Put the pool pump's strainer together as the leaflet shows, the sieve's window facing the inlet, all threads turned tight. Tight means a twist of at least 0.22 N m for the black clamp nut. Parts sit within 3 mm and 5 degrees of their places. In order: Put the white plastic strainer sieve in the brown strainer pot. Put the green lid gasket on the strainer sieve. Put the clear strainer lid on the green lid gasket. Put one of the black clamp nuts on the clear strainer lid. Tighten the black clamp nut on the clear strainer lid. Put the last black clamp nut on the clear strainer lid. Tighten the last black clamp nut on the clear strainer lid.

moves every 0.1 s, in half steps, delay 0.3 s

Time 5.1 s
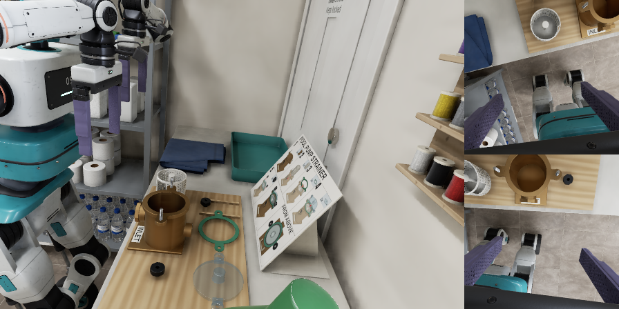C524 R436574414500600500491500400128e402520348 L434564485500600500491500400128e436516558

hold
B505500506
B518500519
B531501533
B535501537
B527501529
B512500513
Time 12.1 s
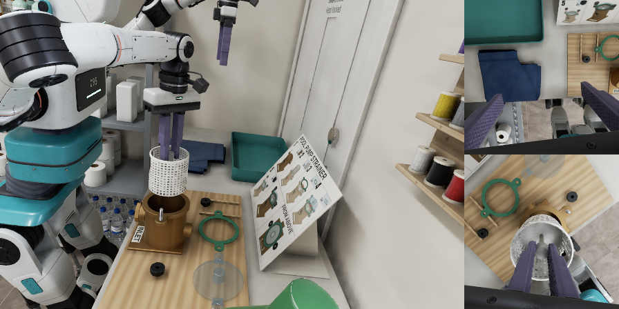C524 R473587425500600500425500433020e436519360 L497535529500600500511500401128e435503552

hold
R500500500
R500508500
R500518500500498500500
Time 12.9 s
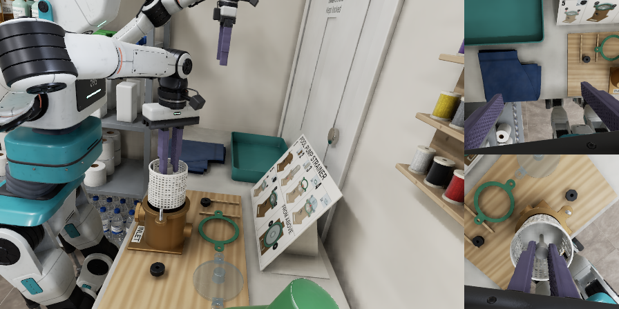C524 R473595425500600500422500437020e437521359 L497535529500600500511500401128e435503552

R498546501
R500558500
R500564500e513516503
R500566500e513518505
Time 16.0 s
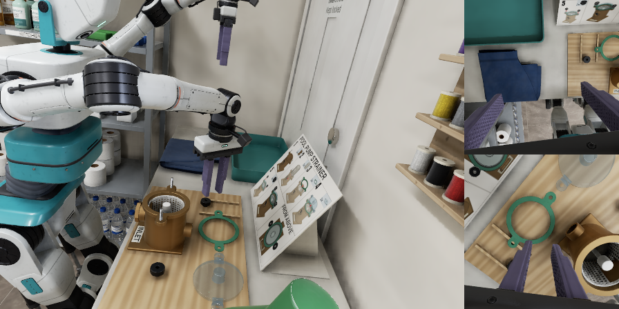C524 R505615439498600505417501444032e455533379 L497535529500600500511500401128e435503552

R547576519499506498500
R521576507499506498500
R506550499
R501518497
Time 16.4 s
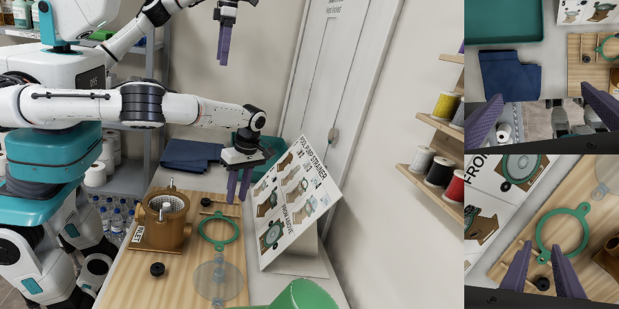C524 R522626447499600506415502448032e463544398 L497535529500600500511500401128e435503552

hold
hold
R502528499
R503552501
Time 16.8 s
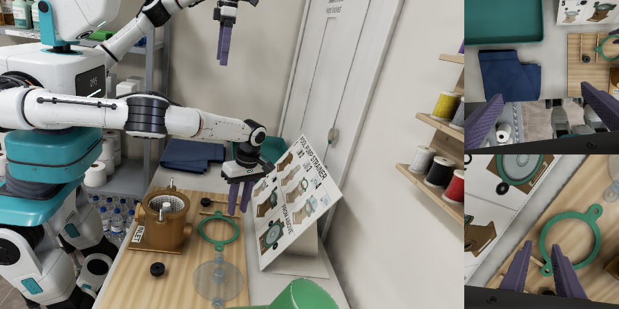C524 R523635447499600505414502450032e464551401 L497535529500600500511500401128e435503552

R500554500
R500540500
R500526500
R500518500
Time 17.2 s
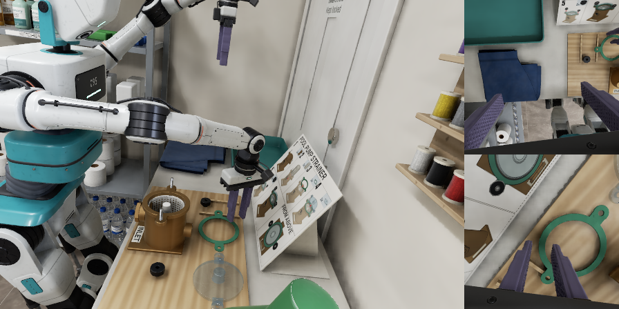C524 R524642447499600505413502450032e464554402 L497535529500600500511500401128e435503552

hold
hold
R500500500500500500468
hold
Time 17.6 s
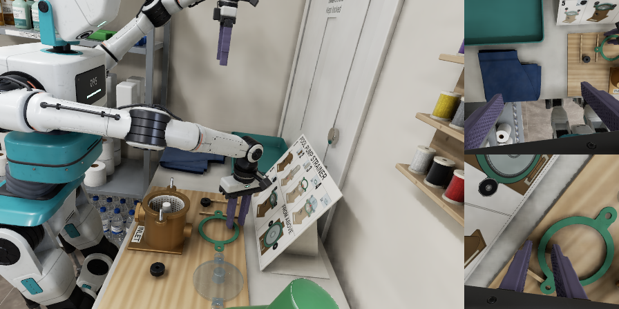C524 R524647447499600505414502450032e464558403 L497535529500600500511500401128e435503552

hold
hold
hold
hold
hold
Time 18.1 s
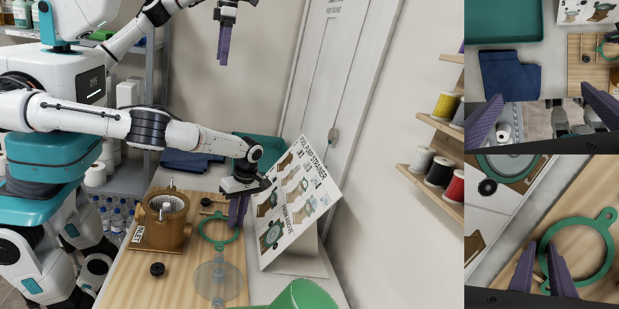C524 R524647447499600505414502450012e464558403 L497535529500600500511500401128e435503552

hold
R499464498495500498500
R501426497488502499500
R501400497e495434509
R496396500e493434499
R491394495498502501500e489438487
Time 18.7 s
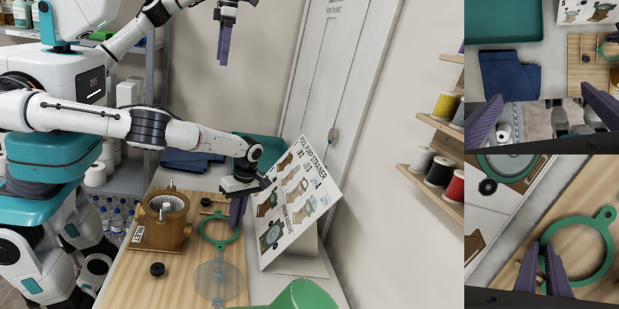C524 R524644447500600504414502450012e464556403 L497535529500600500511500401128e435503552

R483398493
R459412485
R434432475501502502500
R414456467
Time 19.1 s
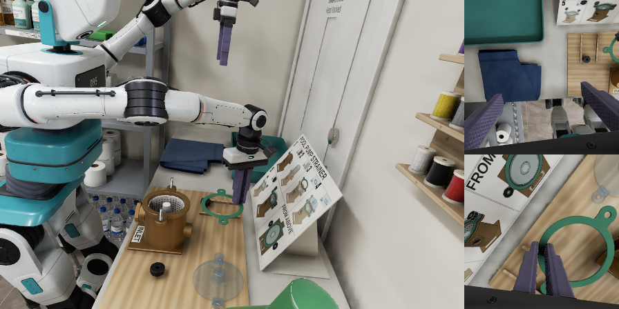C524 R523622447501600500413500451012e463543402 L497535529500600500511500401128e435503552

R405476462501502502500
R400486460
R401492462499502503500
R415504468e464484444
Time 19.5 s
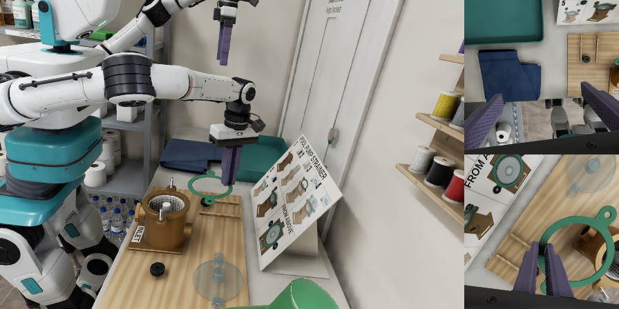C524 R510607442501600500412501452012e457530388 L497535529500600500511500401128e435503552

R434514475500502504500e473492460
R464512486
R488506495
hold
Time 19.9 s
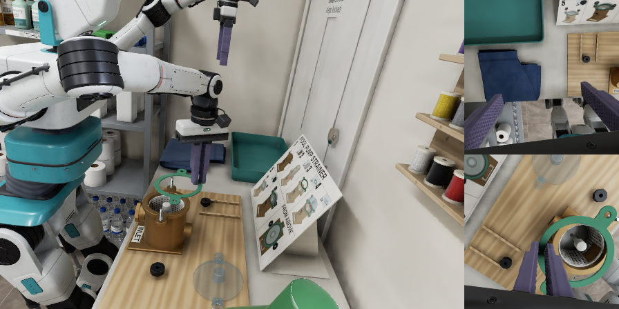C524 R490605433502600500412501453012e448524372 L497535529500600500511500401128e435503552

R500500500
R500500500
R500506500500502500500
R498514501500504500500
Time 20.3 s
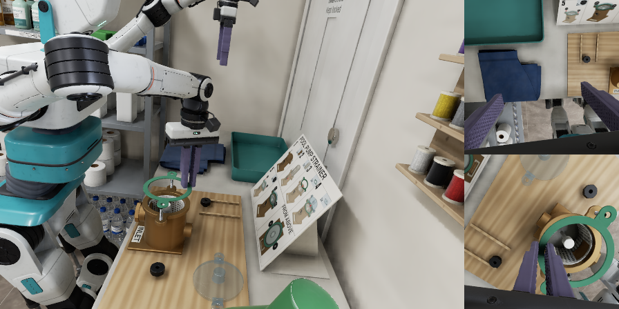C524 R485607432500600500411500454012e447524369 L497535529500600500511500401128e435503552

R498516501
R500516500
R500520500
R500524500
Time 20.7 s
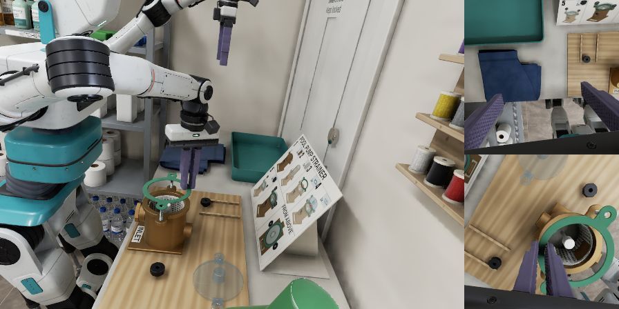C524 R485608432500600500411500455012e447525369 L497535529500600500511500401128e435503552

R500526500
R500526500
R500522500
R500516500
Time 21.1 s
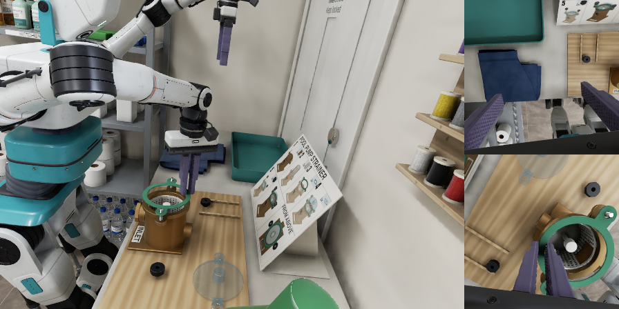C524 R485613432500600500411500455012e448527369 L497535529500600500511500401128e435502552

hold
hold
R500500500500500500514
hold
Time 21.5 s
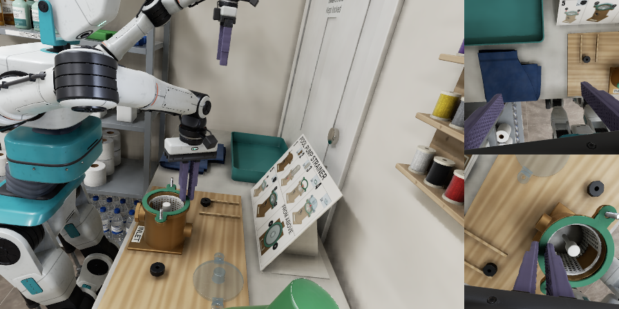C524 R485617432500600500411500455012e449529369 L497535529500600500511500401128e435503552

hold
hold
hold
hold
R511474486500498500500
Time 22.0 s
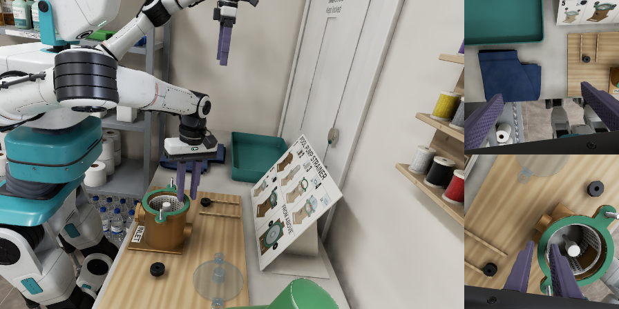C524 R485617432500600500411500455026e449529369 L497535529500600500511500401128e435503552

R523454466500494500500
R540470440500492500500e480496474
R552500421500490500532
R559518413500488500500
R560524410499488498500
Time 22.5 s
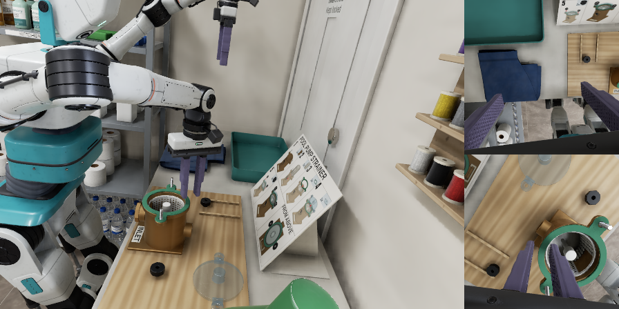C524 R489611427500600500412500452026e447528367 L497535529500600500511500401128e435502552

R558526411497488499500
R558530413497488499500
R553546422499488498500
R544562436499488498500e512534501
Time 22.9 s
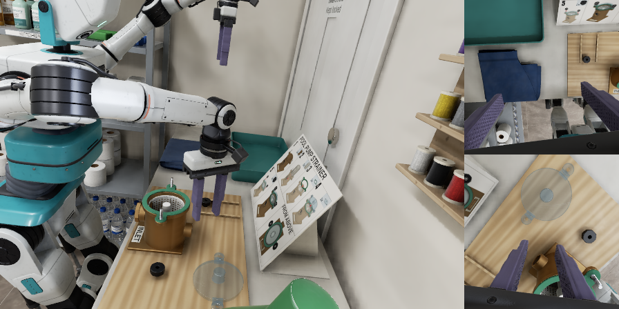C524 R502615408500600501416500445055e445533361 L497535529500600500511500401128e435503552

R527574460499490498500e513532505
R511572486499492498500
R502546499499494498500
R501516502
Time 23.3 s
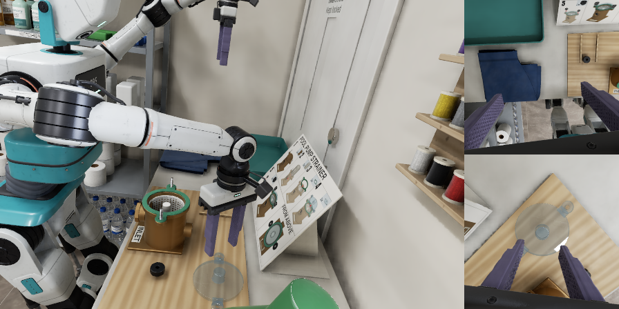C524 R512626392500600500422500438058e446540359 L497535529500600500511500401128e435503552

hold
hold
R500522500
R499544503
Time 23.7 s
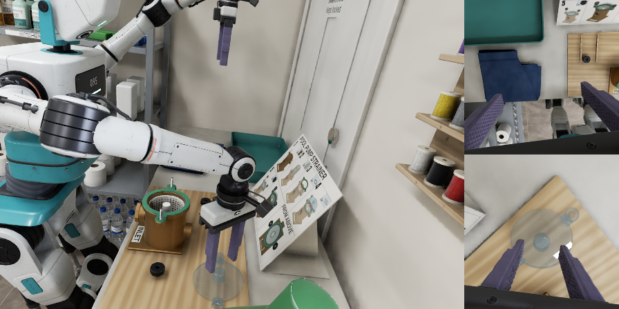C524 R513634391500600500424500435058e448545360 L497535529500600500511500401128e435502552

R499548503
R500538500
R500526500
R500516500
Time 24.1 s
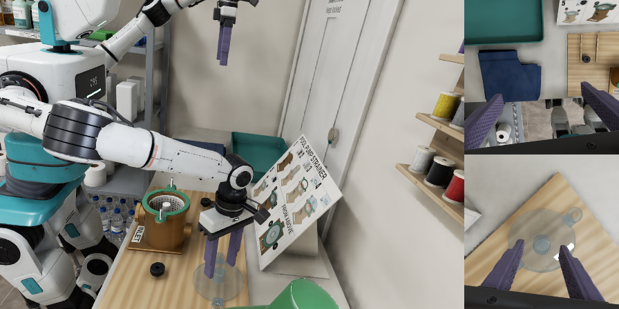C524 R512640392500600500424500435058e449547360 L497535529500600500511500401128e435503552

hold
hold
R500500500500500500463
hold
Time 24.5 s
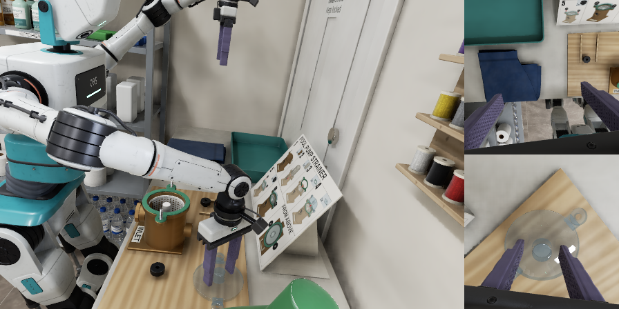C524 R512645392500600500424500435058e449550361 L497535529500600500511500401128e435503552

hold
hold
hold
hold
hold
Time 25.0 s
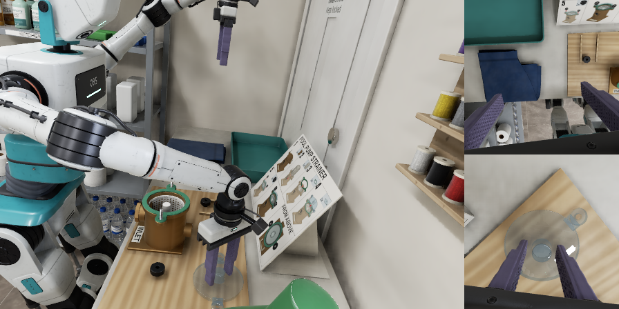C524 R512645392500600500424500435036e449550361 L497535529500600500511500401128e435503552

hold
R501462502
R501422502
R500396500e486448494
R497392499
R496390502
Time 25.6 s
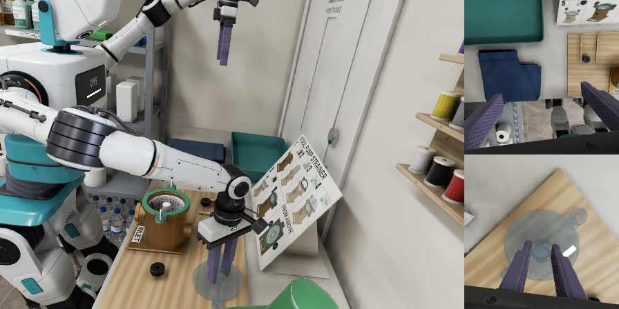C524 R512643392500600500424500435032e449549361 L497535529500600500511500401128e435503552

R492392506
R473402522
R453420541
R435450557
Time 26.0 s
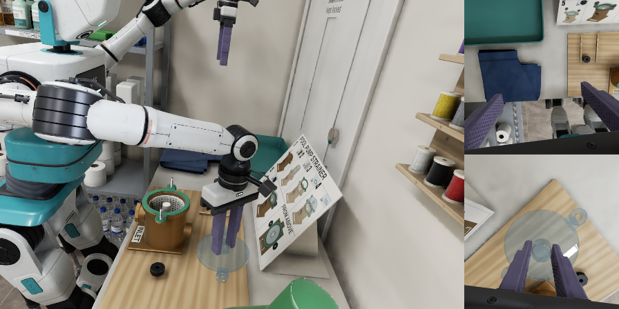C524 R512620392501600500424500435032e446538359 L497535529500600500511500401128e435503552

R424474567e479472493
R417490570e482476495
R415494571e488480499
R416496573e493482504
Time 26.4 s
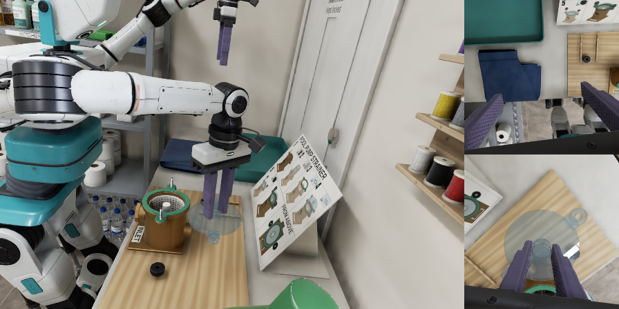C524 R503603400501600500424501435032e441531357 L497535529500600500511500401128e435503552

R419498571e498482510
R429508560e504486512
R445516547e506490513
R469512527
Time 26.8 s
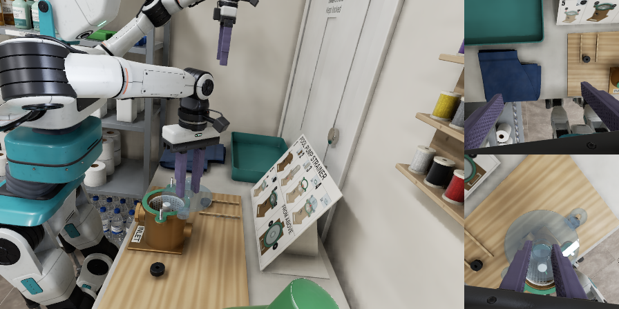C524 R485601415501600499424500435032e438526357 L497535529500600500511500401128e435503552

hold
hold
hold
R501508502
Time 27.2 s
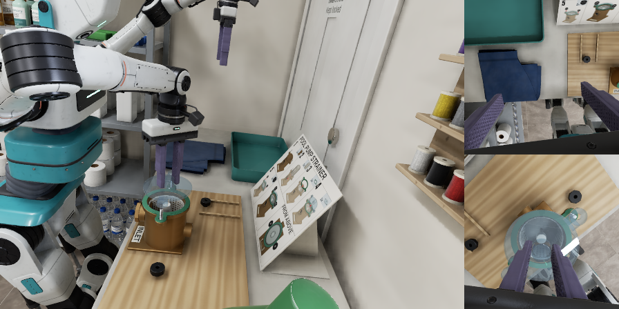C524 R473603425501600499424500435032e438523359 L497535529500600500511500401128e435503552

R499516503
R499518503
R500516500
R500516500
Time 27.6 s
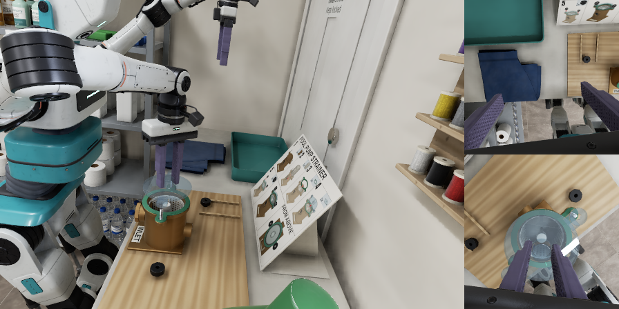C524 R473604425500600500424500435032e439524359 L497535529500600500511500401128e435503552

R500518500
R500522500
R500524500
R500520500
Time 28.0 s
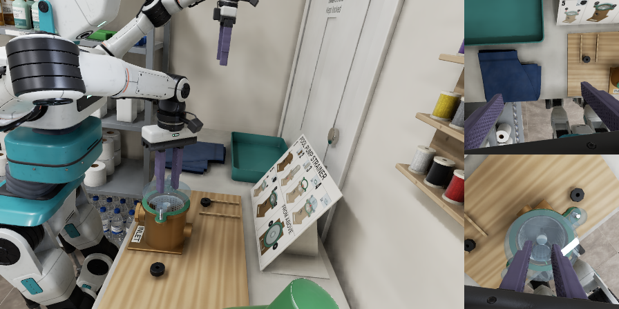C524 R473608425500600500424500435032e440525360 L497535529500600500511500401128e435503552

R500512500
R500506500
hold
hold
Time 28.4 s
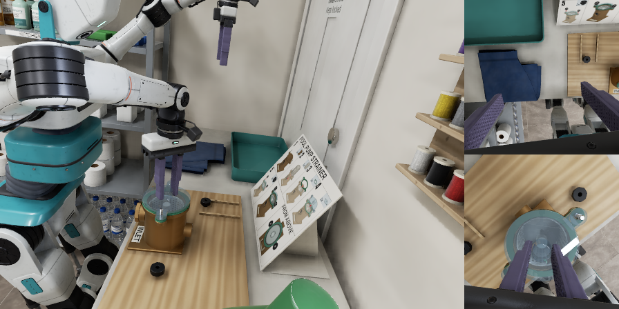C524 R473613425500600500424500435032e441527360 L497535529500600500511500401128e435503552

R500502500500500500518
hold
hold
hold
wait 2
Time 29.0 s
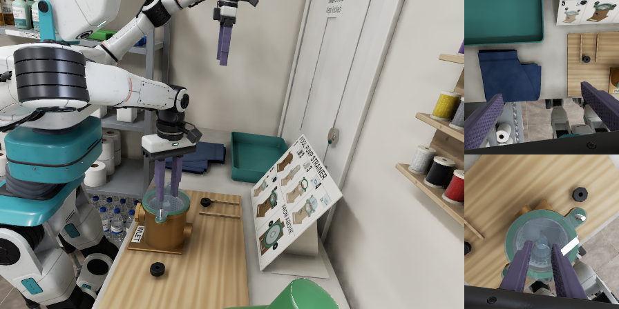C524 R473613425500600500424500435032e441527360 L497535529500600500511500401128e435503552

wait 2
R501460502501494502500
R505428511501486502500e490470507
R522440540500480500500
R540476572500474500506
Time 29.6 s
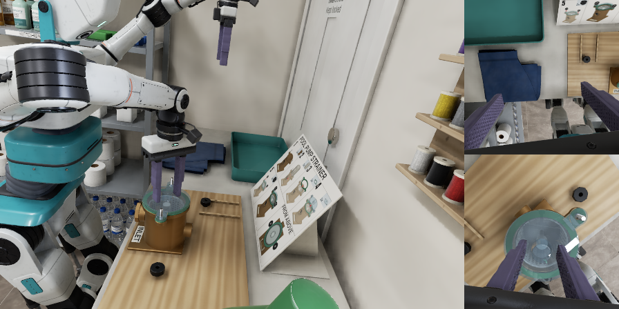C524 R473613425500600500424500435050e441527360 L497535529500600500511500401128e435503552

R551510589500472500500
R552532591500472500500
R552542591500472500500e552524592
R552544591501472497500e546528593
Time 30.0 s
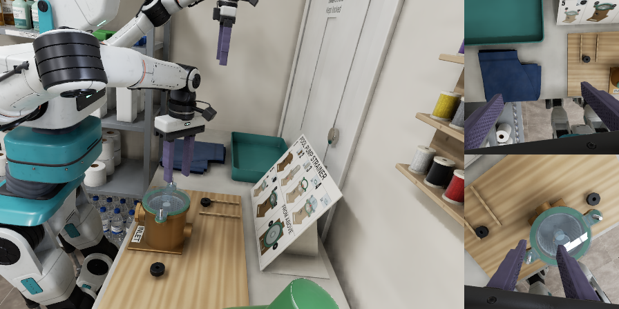C524 R479603436500600500436500423050e445523367 L497535529500600500511500401128e435502552

R552546591501472497500e539536592
R550550587501472497500e535546592
R545562578501472497500e527552585
R537576566502472499500e519556575
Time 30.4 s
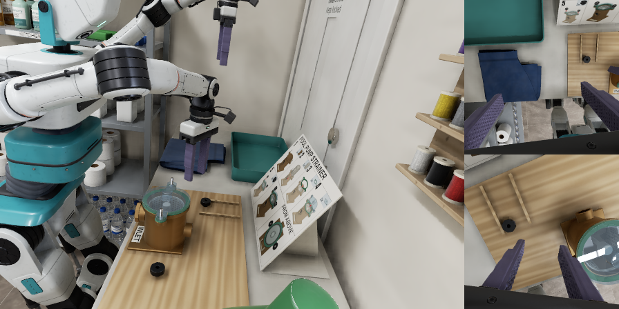C524 R489612456499600500453499412056e456528388 L497535529500600500511500401128e435503552

R524584539502476499500
R512580514501480497500
R504550500501488497500
hold
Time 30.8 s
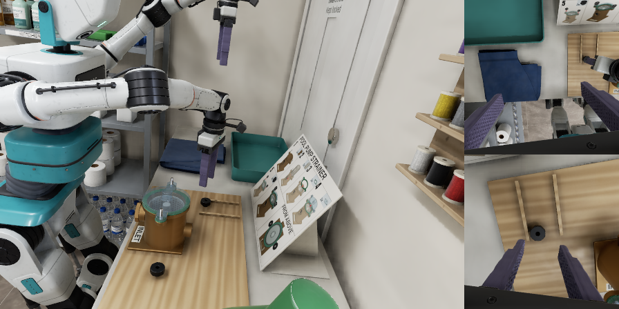C524 R498626472498600500473499404056e462539407 L497535529500600500511500401128e435503552

hold
R500500500
R500504500500498500500
R500524500500494500500
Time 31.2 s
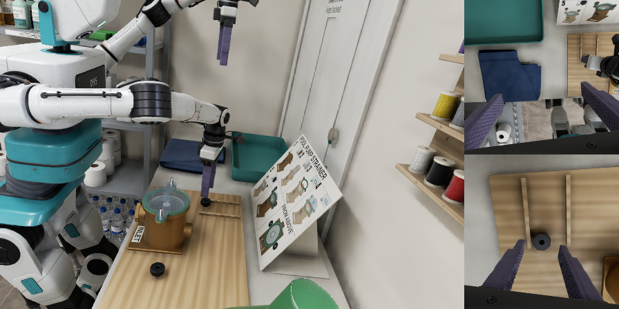C524 R499634473499600500480500402056e464546410 L497535529500600500511500401128e435503552

R500542500500492500500
R500546500
R502538499
R500528500
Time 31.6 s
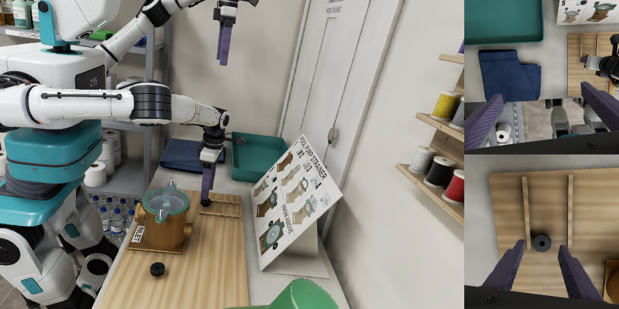C524 R499638473499600500483500402056e464547410 L497535529500600500511500401128e435503552

R500518500
hold
hold
R500500500501500497465
